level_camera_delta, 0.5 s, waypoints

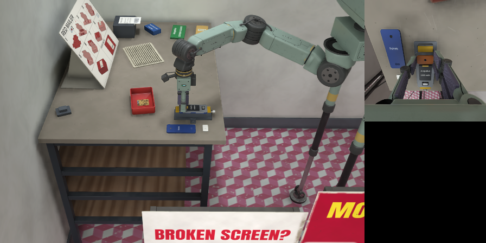R 18 977 1268, 0 100 0, 0 0 100, 38. Base. Camera 1034, 1 64 76, 100 -1 0

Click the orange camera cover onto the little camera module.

R500511500500500499492 B500500500
